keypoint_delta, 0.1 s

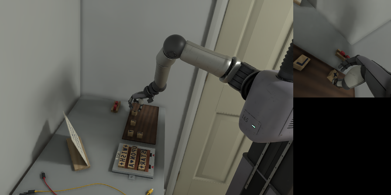R 30 651 1055, -5 100 2, -91 -5 42, 29, tips 12 18 105, 20 60 105, 5 60 105, -9 34 55. Base. Camera 1495, 7 48 88, 99 -14 0

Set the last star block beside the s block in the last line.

R499512500500499499500499499t500500500i500499500m500501500r500501499 B500500500
